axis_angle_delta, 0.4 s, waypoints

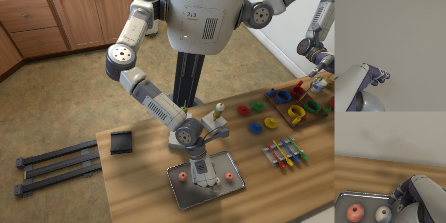R 679 90 36, -7 46 -89, 99 14 0, 22, tips 15 21 124, 15 73 125, 6 43 74, -10 40 66, -22 39 59. L 372 443 295, 87 -48 -6, -46 -78 -42, 96, tips 15 12 123, 21 -106 124, 4 -106 125, -13 -107 122, -28 -104 102. Base. Camera 921 -95 755, -59 -1 -81, -9 99 5

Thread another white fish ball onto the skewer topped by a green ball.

right position: -0.1 0.7 -1.3; rotation: -0.27 -0.83 -0.48 0.1; gripper: 1.2; thumb: 0.0 0.7 0.0; index: 0.0 -0.8 0.0; middle: 0.0 0.0 -0.1; ring: 0.0 0.0 0.0; little: 0.0 0.0 0.0
left position: 0.0 0.0 0.0
base: 0.0 0.0 0.0
